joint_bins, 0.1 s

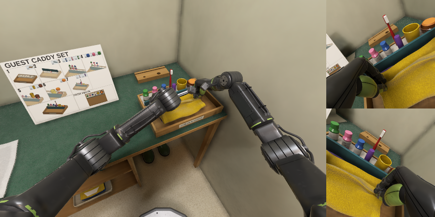R joints 49 24 -34 67 52 -59 -7, 655 -174 76, 5 15 -99, 90 41 11, 0, tips 14 45 123, 23 48 125, 4 47 125, -13 47 121, -28 49 109. L joints 47 2 -54 81 -1 -93 76, 576 -3 76, 14 -7 -99, -90 -42 -10, 1, tips 15 -38 126, 21 -54 127, 4 -53 126, -13 -47 122, -27 -49 109. Torso joints 433. Base. Head 0 48. Camera 103 -1 600, 67 0 -75, 0 -100 0

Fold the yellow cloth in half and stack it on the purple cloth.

128 129 129 132 129 127 129 0 128 128 128 128 128 128 128 128 128 128 128 128 128 128 128 129 129 128 132 127 126 128 0 128 128 128 128 128 128 128 128 128 128 128 128 128 128 128 128 128 128 128 128 128
